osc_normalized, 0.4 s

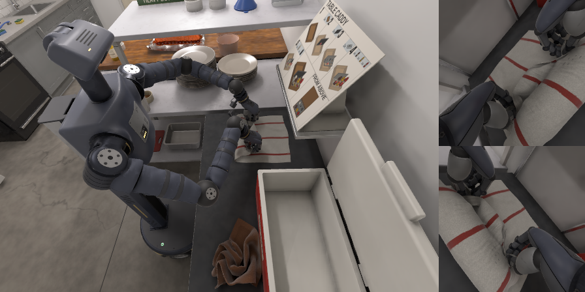R 558 40 28, -13 -2 -99, 98 17 -13, 0, tips 16 44 123, 20 57 125, 4 58 125, -13 53 122, -28 55 109. L 591 220 28, -12 6 -99, -89 43 14, 0, tips 16 -44 122, 21 -58 126, 4 -55 124, -13 -51 121, -27 -53 109. Base. Camera 407 -580 848, 0 62 -78, 99 -11 -9

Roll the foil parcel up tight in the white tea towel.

[-0.185, 0.032, 0.018, 0.003, 0.009, -0.001, 1.00, 0.000, 0.000, 0.000, 0.000, 0.000, 0.000, 0.000, 0.000, 0.000, 0.000, 0.000, 0.000, 0.000, 0.000, 0.000, -0.185, 0.036, 0.020, 0.000, 0.000, 0.000, 1.00, 0.000, 0.000, 0.000, 0.000, 0.000, 0.000, 0.000, 0.000, 0.000, 0.000, 0.000, 0.000, 0.000, 0.000, 0.000, 0.000, 0.000, 0.000]
